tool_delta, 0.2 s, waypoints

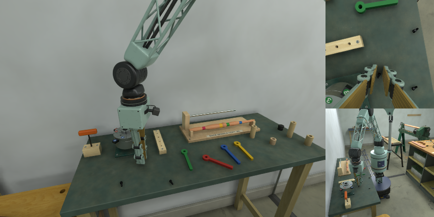R -106 433 509, 0 100 0, -16 0 -99, 19. Base. Camera 1325, -2 40 92, 100 4 0

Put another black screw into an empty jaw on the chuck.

R500500508500500501501 B500500501
